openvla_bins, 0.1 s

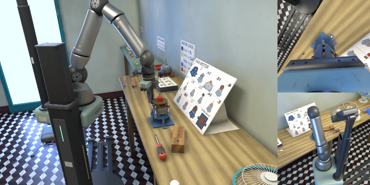R 66 40 1199, 12 91 40, 55 -40 73, 7. Base. Camera 610, -7 -92 -38

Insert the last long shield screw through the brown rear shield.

128 128 128 128 128 128 0 128 128 128
